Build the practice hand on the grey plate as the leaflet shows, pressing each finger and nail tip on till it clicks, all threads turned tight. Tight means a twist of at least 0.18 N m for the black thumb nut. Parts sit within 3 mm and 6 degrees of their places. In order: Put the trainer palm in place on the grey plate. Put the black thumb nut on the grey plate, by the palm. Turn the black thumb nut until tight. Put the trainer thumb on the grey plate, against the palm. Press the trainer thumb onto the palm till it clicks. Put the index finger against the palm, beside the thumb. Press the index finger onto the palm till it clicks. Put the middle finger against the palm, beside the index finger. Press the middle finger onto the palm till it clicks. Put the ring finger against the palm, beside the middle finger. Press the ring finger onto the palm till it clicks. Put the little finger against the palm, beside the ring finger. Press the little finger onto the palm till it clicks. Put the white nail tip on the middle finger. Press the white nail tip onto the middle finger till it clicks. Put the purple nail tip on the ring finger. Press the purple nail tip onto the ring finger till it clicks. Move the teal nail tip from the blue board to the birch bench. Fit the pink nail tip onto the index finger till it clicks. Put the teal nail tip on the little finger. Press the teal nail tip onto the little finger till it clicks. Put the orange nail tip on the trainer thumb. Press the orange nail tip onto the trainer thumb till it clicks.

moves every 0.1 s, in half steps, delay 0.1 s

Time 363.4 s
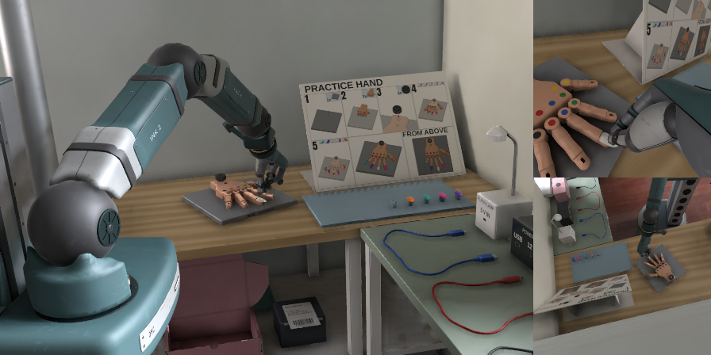C519 R488633621467593518577515562000t514541625i517552626m506544572e457542517

R516466471500500498500
R512478479500500498500
hold
hold
hold
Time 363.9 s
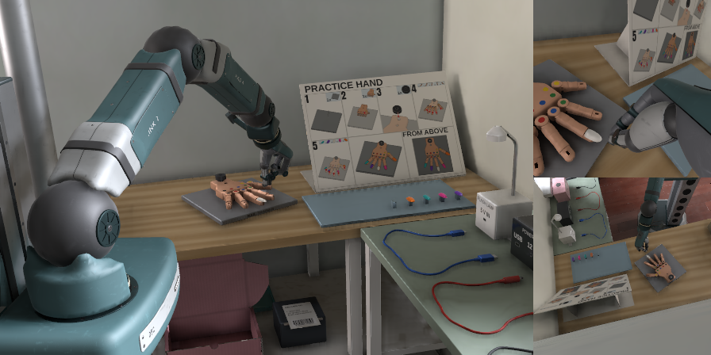C519 R491629617468593517577515562000t514541625i517552626m506544572e458537514

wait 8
Ri501498499
hold
hold
Rt500499500i499503501m500500502
Rt500484503i499520504m499499516
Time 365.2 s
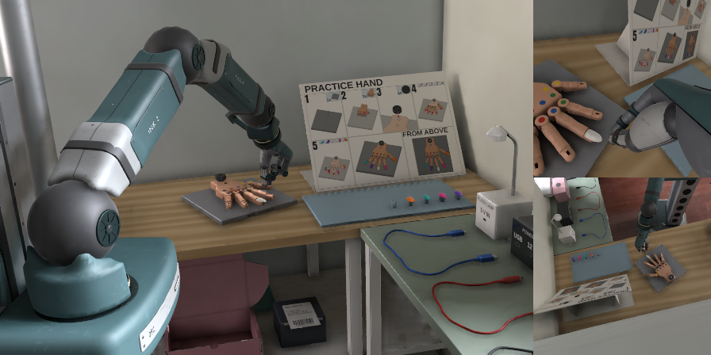C519 R491629617468593517577515562000t515541625i517554626m506543572e458537514

Rt499468502i499532502m498521542
Rt501461500i504546497m498544547
Rt501464497m499556535
Rt501474496i502522496m500539513
Ri502510497m500520501
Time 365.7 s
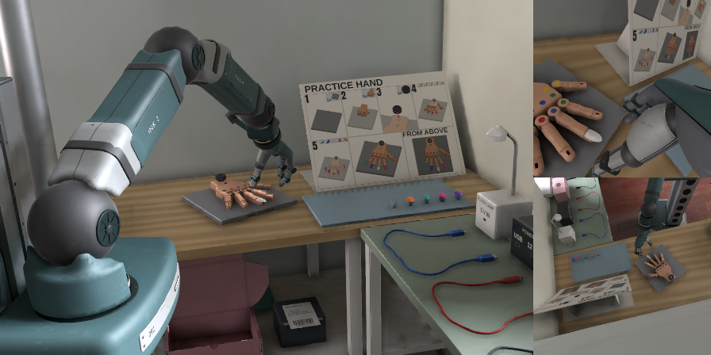C519 R491629617468593517577515562089t515494625i520601626m504595627e458537514

Rm500511499
Rm500508499
hold
hold
hold
R504500500506502499500t500510501i500492501m500494500
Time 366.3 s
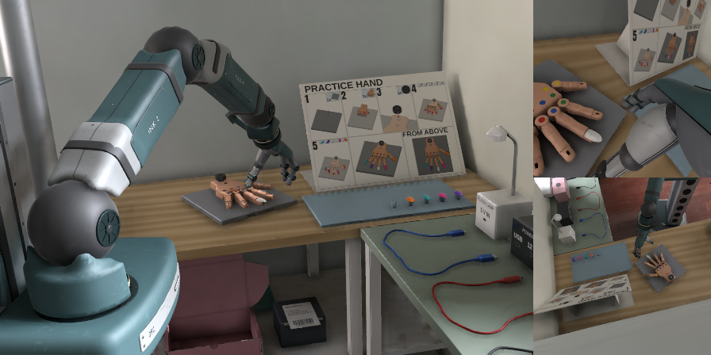C519 R491629617468593517577515562096t515488623i521606624m504606625e458537514

R508498499514504497500t500516501i500484501m500487500
R514498497522508496500t500515501i500485501m500487500
R518498494530510495500t500512500i500488500m500488500
R520498496536512493500t500512500i500487500m500488500
R522500496538512493500t500513500i500488500m500488500
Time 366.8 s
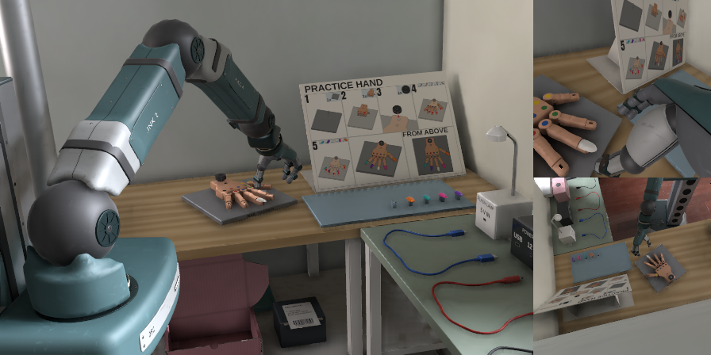C519 R494628617474589538581499558063t515508625i521585625m504588625e458533511

R522502496540512493500t500512500i500488500m500488500
R524502496540512493500t500510500i500488500m500488500
R522502496542510494500t500509500i500488500m500488500
R522504498540510495500t500509500i500495500m500488500
R520506498536508495500t500503500i500496500m500495500
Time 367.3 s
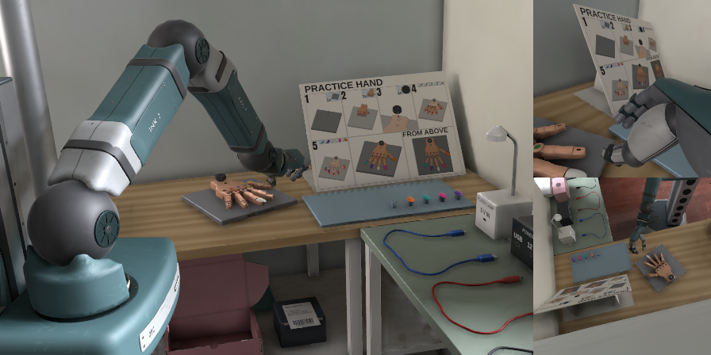C519 R500628618483571568586476546029t515524625i521567625m504569625e461536512

R518504500532506495500t500504500m500496500
R514504499524504496500t500503499i500496499m500499499
R510502499518502498500t500501500i500499500m499500500
R504500500510502499500t500501500m500499500
hold
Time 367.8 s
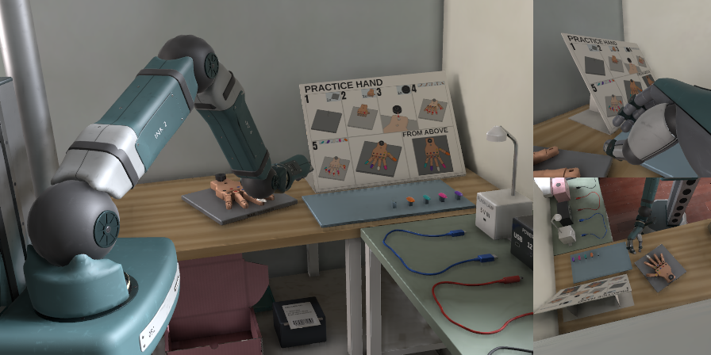C519 R503628618488557581586466537023t515528624i521565625m504566625e463541514

R500500500
hold
B501500500
B509500500
B523500501
B539500501
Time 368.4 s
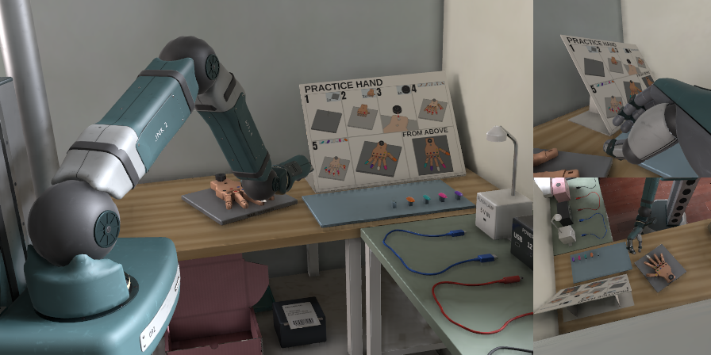C519 R505628618488557581586465537022t515528624i521565625m504565625e467541514

B551500500
B557500500
B557500501
B550500501
B538500501
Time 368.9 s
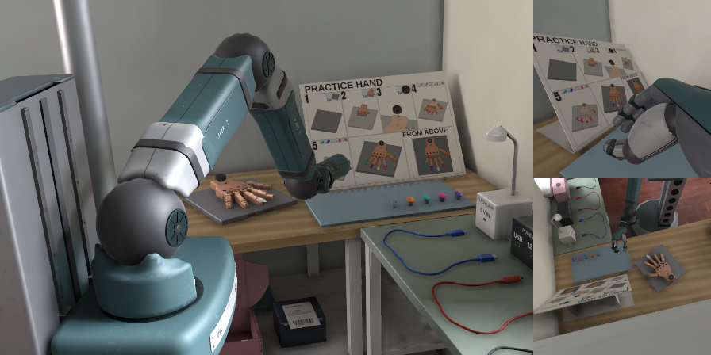C519 R531628616487557581586466537022t515528624i521565625m504565625e493541511

B522500500
B512500500
B516500499
B530500499
B545500498
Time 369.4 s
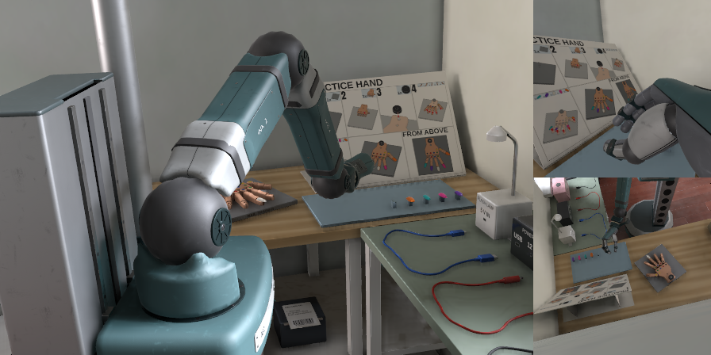C519 R542628615488557581586465538022t515528624i521565625m504565625e505541510

B555500497
B558500497
B555500497
B545500497
B532500498
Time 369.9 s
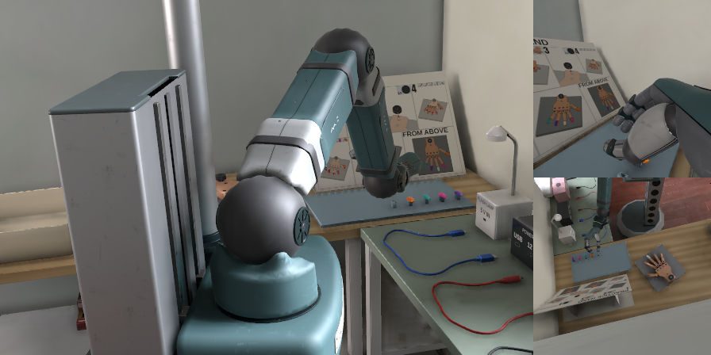C519 R571628611488557581586466537022t515528624i521565625m504565625e532541507

B515500499
hold
hold
hold
hold
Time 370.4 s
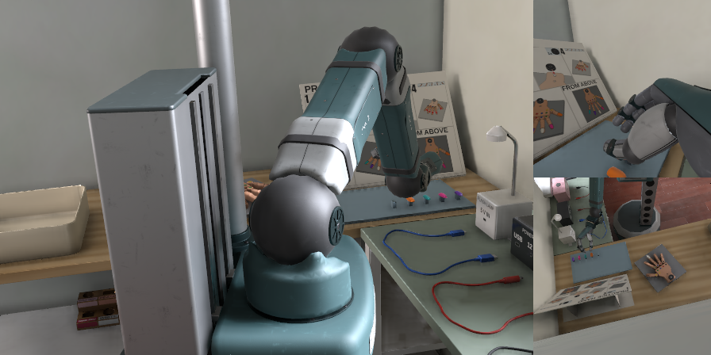C519 R577628610488557581586466537022t515528624i521565625m504565625e536541506

hold
hold
R520504496500504502500
R543508492502508502500
R573516486502512504500
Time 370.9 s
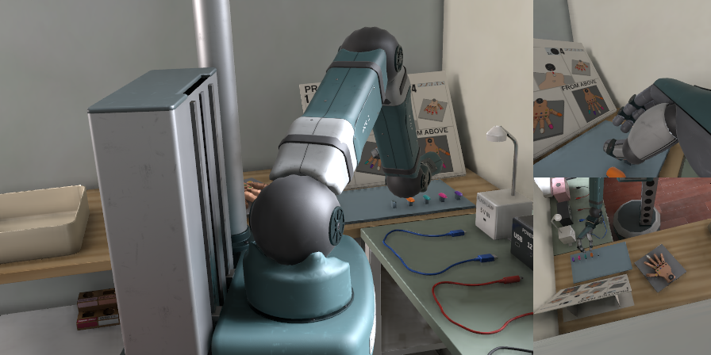C519 R580629610489557582587466535022t515528624i521565625m504565625e538543506

R593520482502514504500
R595528482500514502500
R585532483500512498500
R563528486498508496500
R543520490
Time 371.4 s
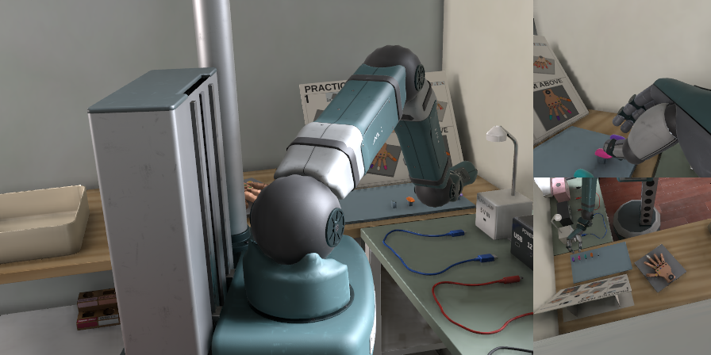C519 R601635606497556583591467525022t515528624i521565625m504565625e546552505

R524508494500502498500
hold
R502500498
hold
hold
hold
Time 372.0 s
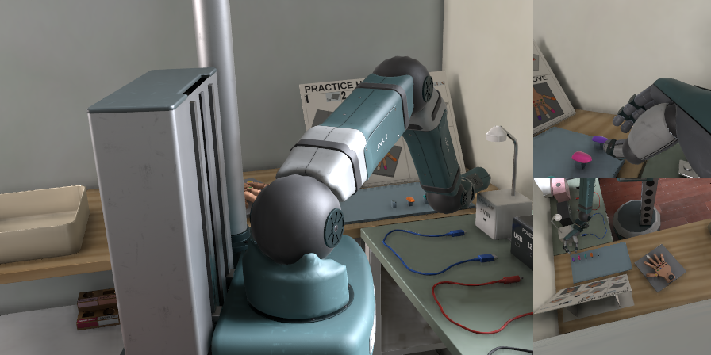C519 R605637605499557582591466524022t515528624i521565625m504565625e548553505

hold
R502500500500500500500
hold
R500500498
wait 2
Rt499503500i501498500m500501500
hold
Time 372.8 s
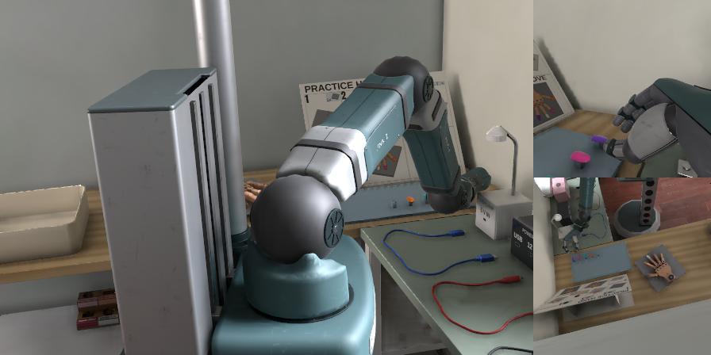C519 R605637605499557582591466524021t515529624i521565625m504565625e548553505

hold
Rt500503500i500498500
Rt501503500
hold
Ri500498500
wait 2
Ri500498500
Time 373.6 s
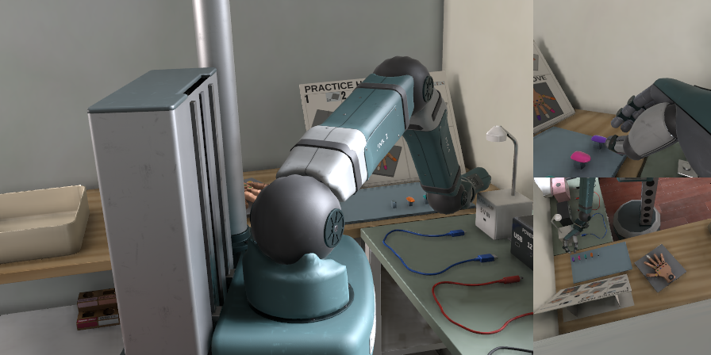C519 R605637605499557582591466524014t515534624i522560626m504566625e548553505

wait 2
R501500510498498498500i500498500
R502502520
R500504526
R498506524502498500500i500498500
R498510522
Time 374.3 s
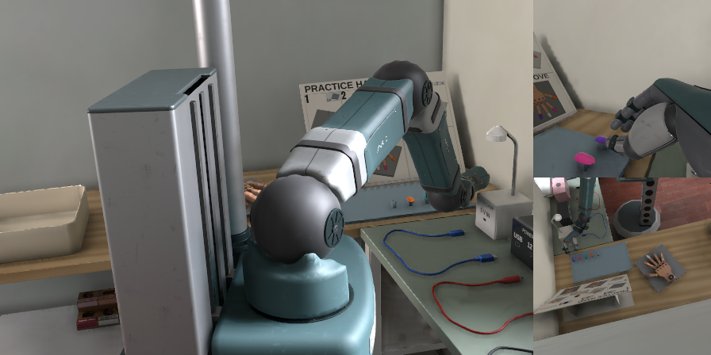C519 R605638609499557582590466526013t515534624i522557626m504566625e547557506

R498514520502498502500
R500512518i500498500
R499512512
R499510508
R498508504
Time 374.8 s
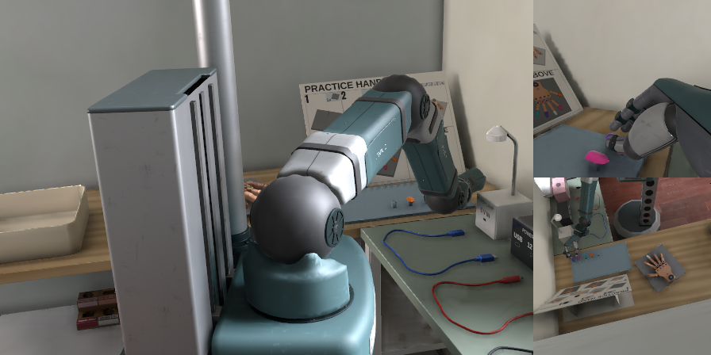C519 R604641614497556583590466526012t515534624i522555626m504566625e547562508

hold
hold
hold
R502502500
hold
R500504500
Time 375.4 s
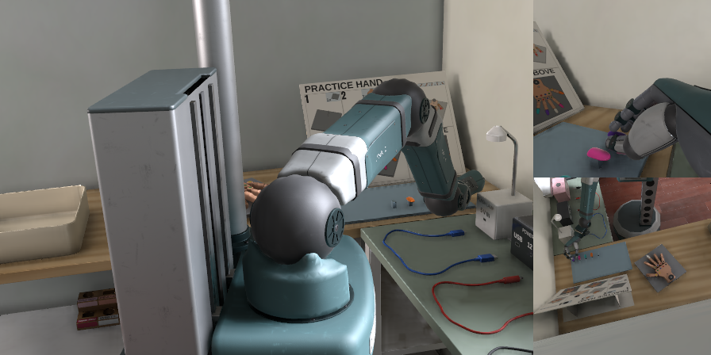C519 R604642614497556583590466526012t515534624i522555626m504566625e547563508

hold
hold
R500500500
hold
hold
Rt500504499m499498500
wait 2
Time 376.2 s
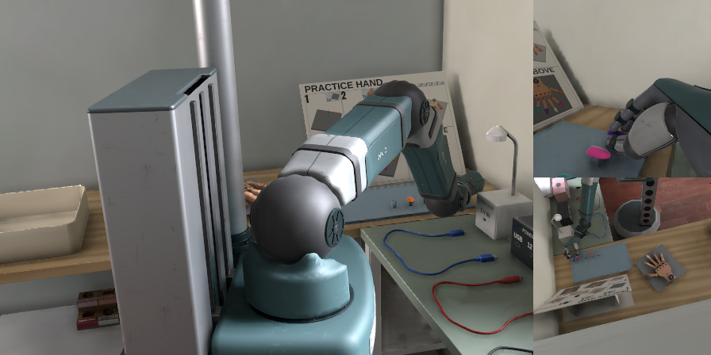C519 R604642615497556583590466526008t515536624i522555626m503565625e547564508

Rt500503500m500498501
hold
Rt500503500
Rt500504499m500498500
Rt500505499
Rt500506498m501498500
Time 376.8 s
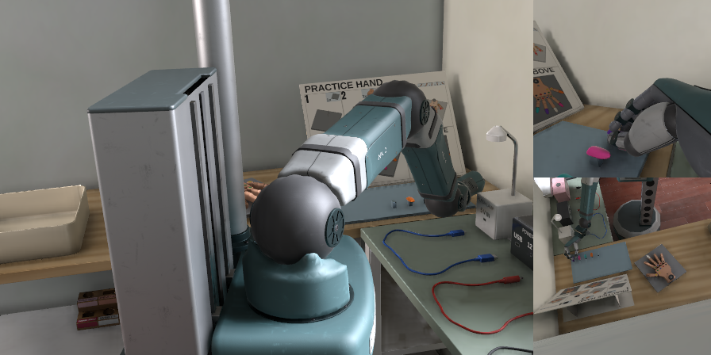C519 R604642615497556583590466526004t516540624i522555626m503563626e547564508

Rt499506498
Rt499506498
Ri499500500
Rt498499501m500499500
Rt498495501m500499500
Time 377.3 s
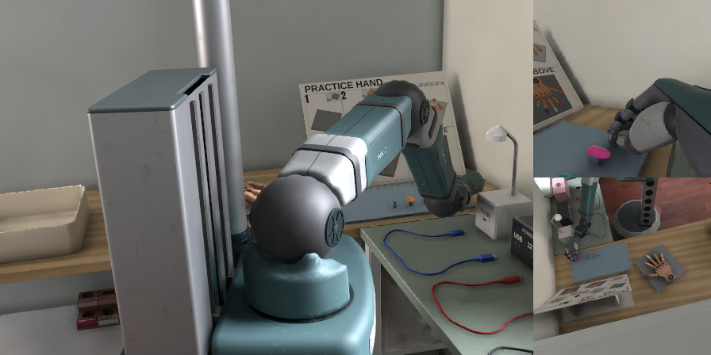C519 R604642615497556583590466526003t516542623i521555626m504564627e547564508

Rt498494502
hold
Rt500498501i501500500m500500499
Rt501500500
Rm500501500
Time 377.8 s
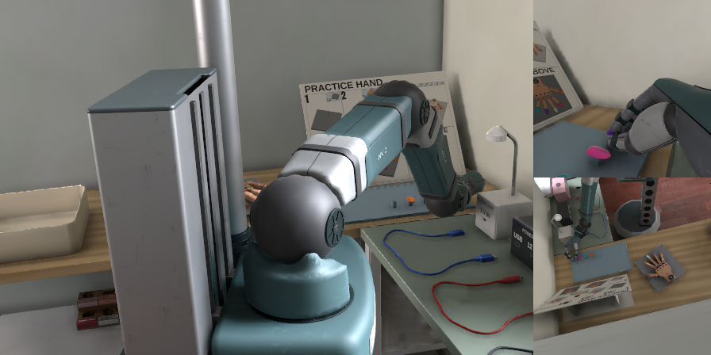C519 R604642615497556583590466526008t514536625i521555626m504564627e547564508

Rm500500501
hold
Rt500501500i500499500
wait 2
Rt501504499i500501500m500498500
hold
Rm500497499
Rt500503499i500499500m499497499
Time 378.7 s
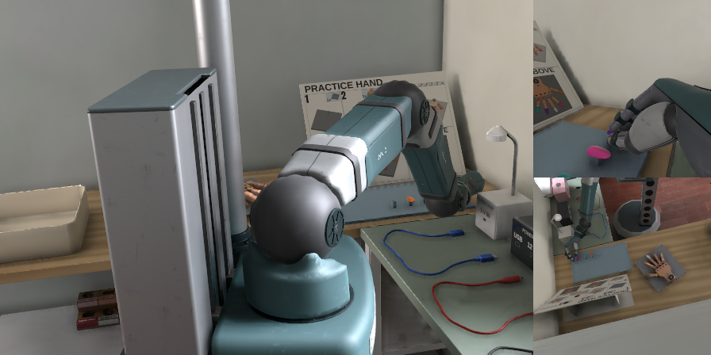C519 R604642615497556583590466526005t515539625i522555626m504563628e547564508

Rt500504499
Rt499504498m500497499
Rt499504498i500502500
Rt499504498
Rt499507498
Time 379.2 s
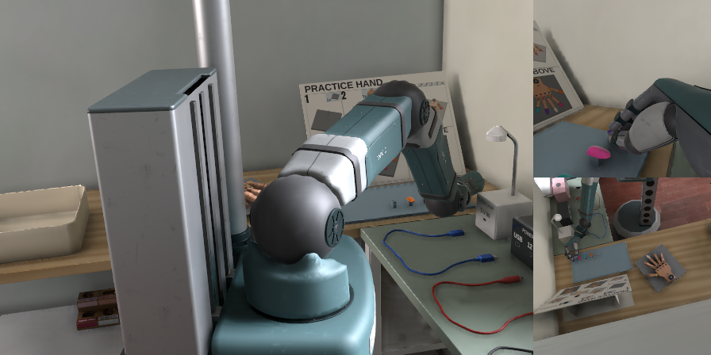C519 R604642615497556583590466526003t516541624i522555626m503563627e547564508

hold
hold
R500498500
R500496500
R500494500
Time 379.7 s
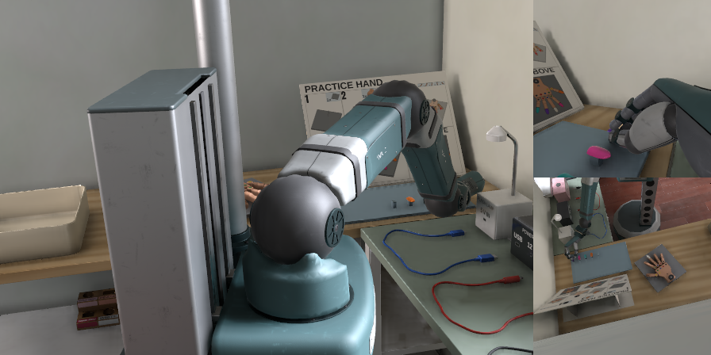C519 R604642615497556583590466526002t516543623i522557626m503564628e547563508

R502492500
R502490500
R500490500
R500488500
R500486500t502502500
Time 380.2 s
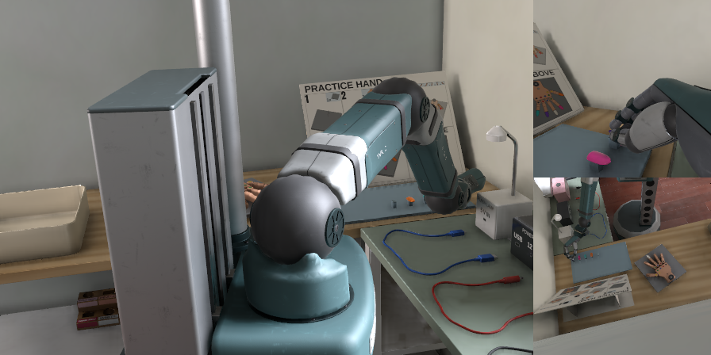C519 R605640615497556583590466526000t515545623i522557626m504561627e547562508

Rt502501500i500498500
hold
Ri500497499
Rm500498499
R500498500i499499499
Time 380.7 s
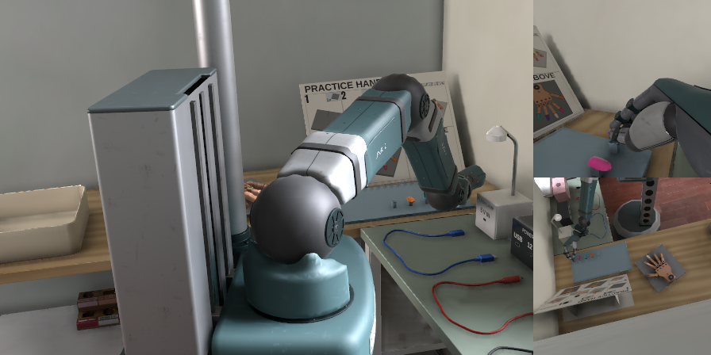C519 R605639615497556583590466526000t516545623i522557626m504560627e547561508

R498492500
R496484502
R490474505500498500500
R482468506498496498500
R462474501496494496500
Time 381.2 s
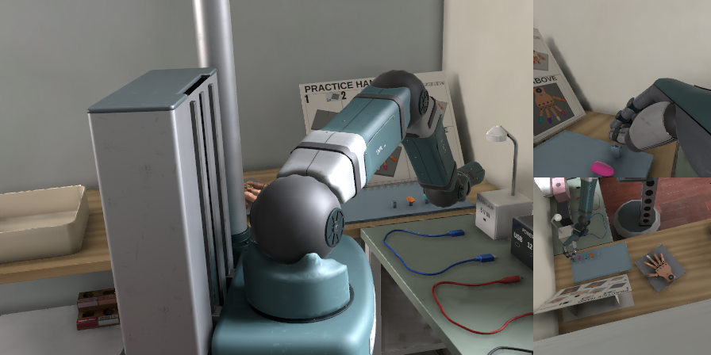C519 R603635615497556583590466527000t516545623i521557626m504560626e546557507

R439482495493490493500
R423492493493488491500
R415496491493486489500
R411500492493486489500
R409500492491484489500
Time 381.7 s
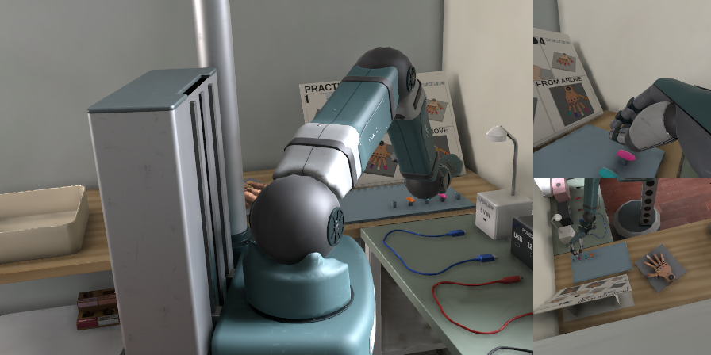C519 R587632613494561579584461537000t516545623i521557626m504560626e539547507

R407500492491484491500
R407498490493484491500
R409498490493484491500
R409500492493484491500
R409504492495484490500
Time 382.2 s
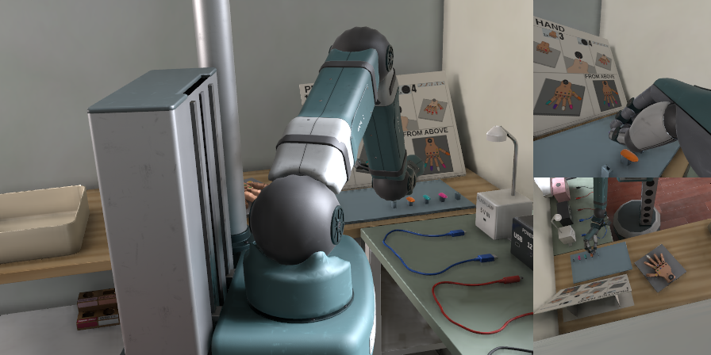C519 R564632610490567573574456551000t516545623i521557626m504559626e530539508

R413510492495484490500
R427526490498488496500
R445538493500492500500
R463544495500496502500
R474538496500496502500
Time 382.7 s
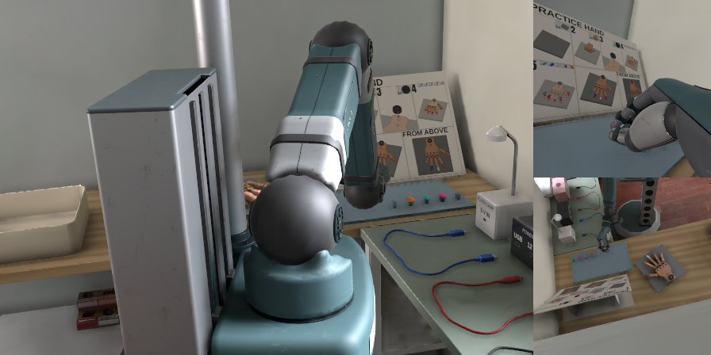C519 R546638608485569571566454559000t516545623i521557626m504559626e524541510

R484526497500498502500
R490516499
hold
R498502500
hold
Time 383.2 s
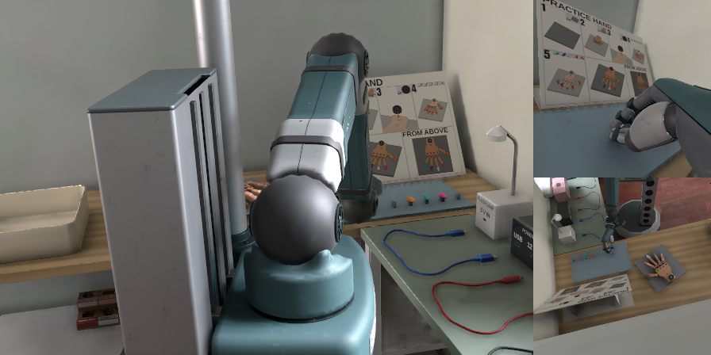C519 R543643608484569570566455560000t516545623i521557626m504559626e524544512

hold
R500502498500500502500
R500504498
R500504500
R500504500
R500504500
R500504500
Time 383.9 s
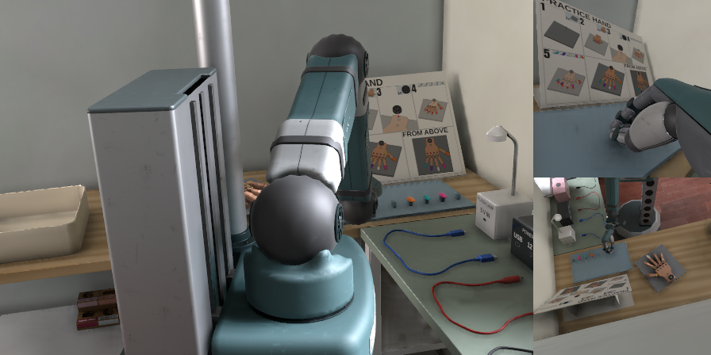C519 R543644607483569570567455560000t517545623i521557626m504559626e524544512

hold
hold
Rt501499500i500499500
Ri500499500
Ri500499500
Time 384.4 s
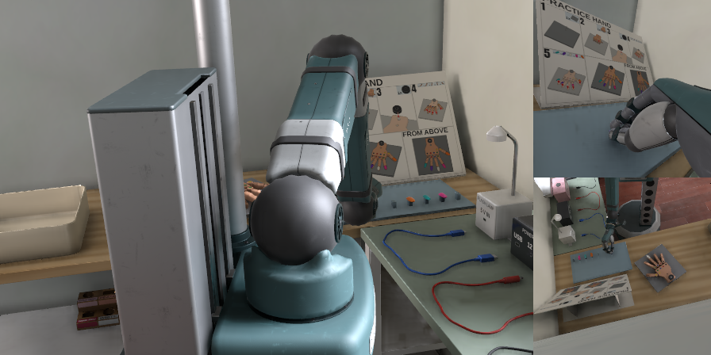C519 R543644607483569570567455560000t517544623i521558626m504559626e524544512

Rt501499500
Rt500499500
Rt499499500i500500499
hold
hold
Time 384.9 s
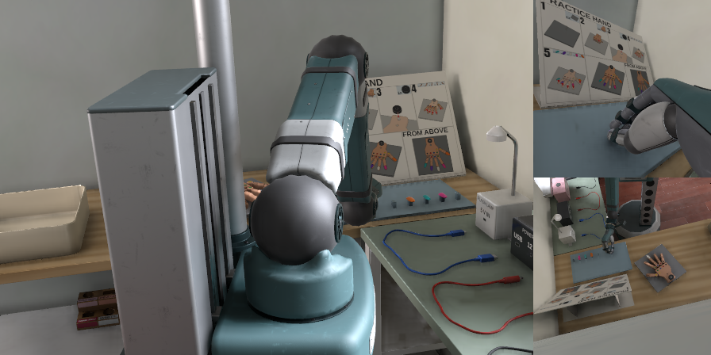C519 R543644607483569570567455560000t517543623i521557626m504559626e524545512

Rt499496501
R500500500
Rt499496501
Rt499497500
Rt498497500
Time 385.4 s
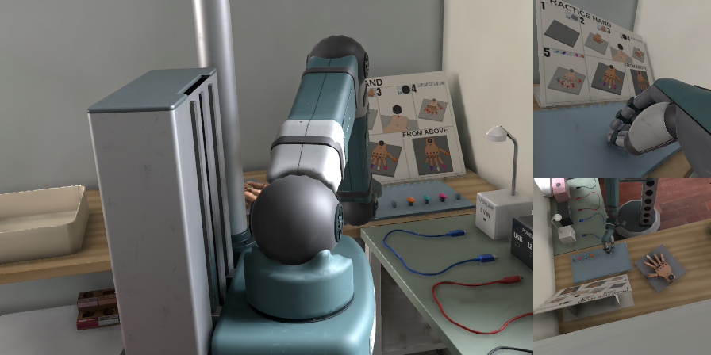C519 R543644607483569570567455560003t517540624i521558625m504559626e524545512

Rt498497500
Rt498495501
hold
hold
Rt499496501
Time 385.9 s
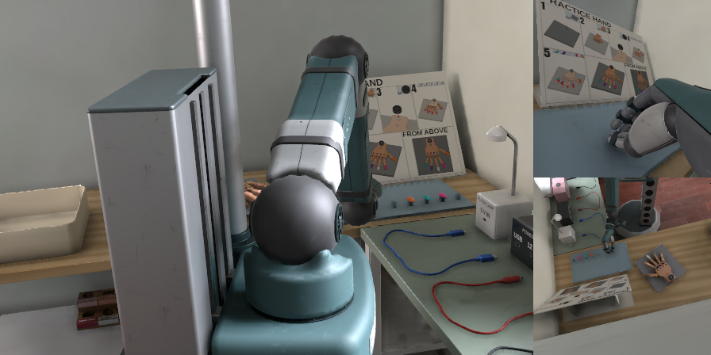C519 R543644608483569570567455560004t516539623i521558625m504559626e524545512

hold
R500496500
R500492500
R500484500496500500500
R502478496492500503500
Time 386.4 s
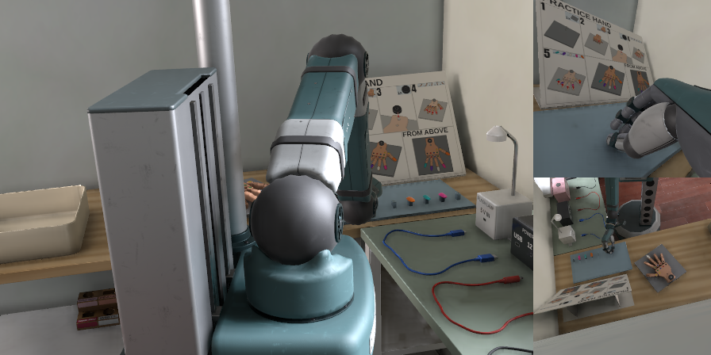C519 R543643608483569570567456560007t516536624i521558625m504559626e524543512

R501470490486500503500
R500464480480500506500t500499500
R499462466474500506500
R500466458472500506500
R501478470482500504500
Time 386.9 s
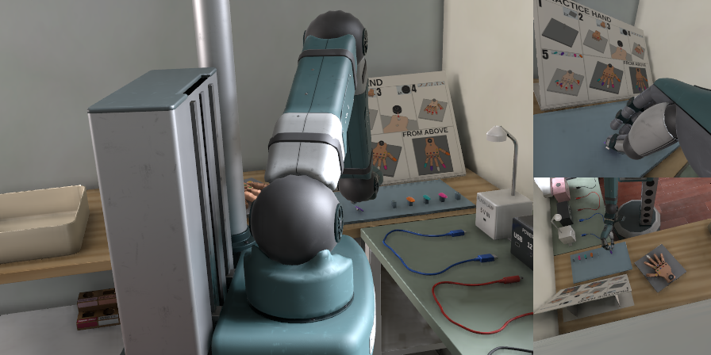C519 R543636602481579559568468566008t515535624i521558625m504559626e522530504

R501492488492500501500
hold
hold
hold
Rt500495501i500507502m500497497
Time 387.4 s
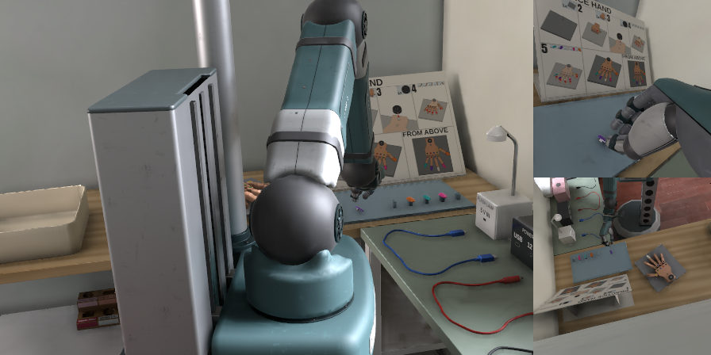C519 R543634599480582554569472567009t515535624i521558625m504559626e522528502

Rt500484503i499521504m501487485
Rt500468502i497534502m502482466
Rt500466499i496536497m502489457
Rt500474497i495524496m501499466
Rt500483497i496512497
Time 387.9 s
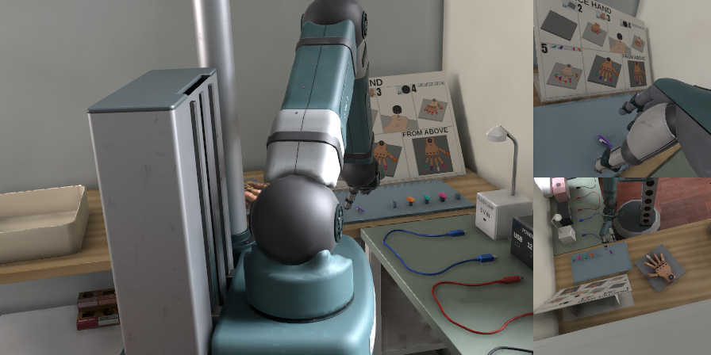C519 R543634599480582554569473567056t515499626i517597627m506542580e522528502

Rt500490498i498509497
Rt500494498
Rt500497499
R500500500500500502500t500506501i500493501
R502502500498502504500t500516501i500488501
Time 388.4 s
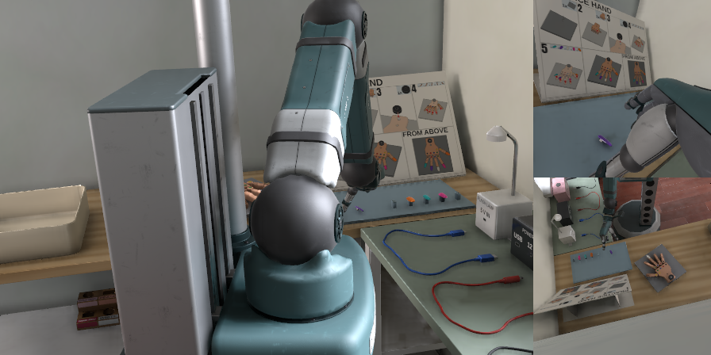C519 R543634599480582554569473567069t515490623i515603625m506544575e522528502

R506504499499504508500i500487501
R508504499499506510500t500511500
R508504499499506510500t500511500i500491499
R508504499497506510500t500513500i500490500
R508504499497506510500t500512500i500489500
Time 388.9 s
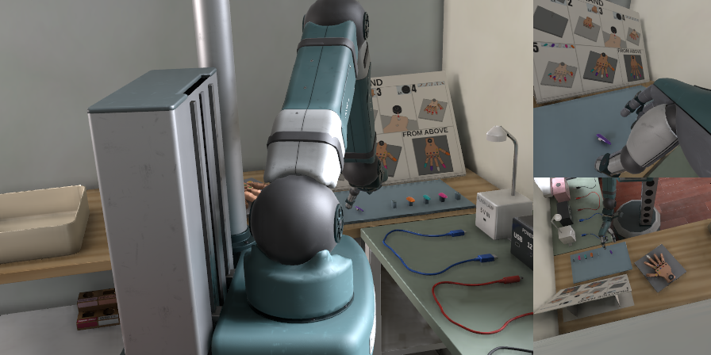C519 R545635599476581554574480564038t515511625i515584625m506544575e523528502

R508504499499506510500t500510500i500488500
R508504499499506510500t500509500i500488500
R508504501499506510500t500508500i500488500
R508502501497506510500t500509500i500487500
R508502499497508510500t500511500i500487500
